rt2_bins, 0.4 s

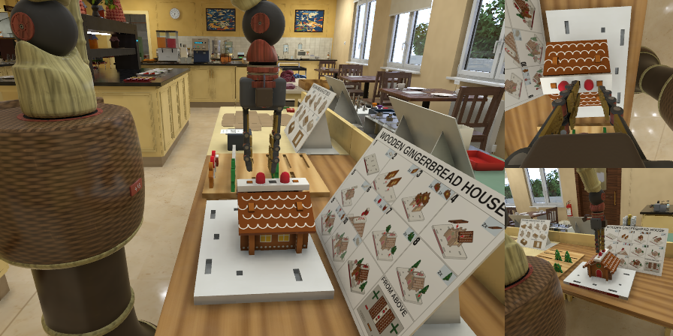R 528 -46 207, 0 -1 -100, -98 -20 0, 36. Base. Camera 594 -718 445, -12 93 -35, 99 13 1

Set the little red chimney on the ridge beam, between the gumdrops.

0 98 191 136 128 128 128 177 128 128 128
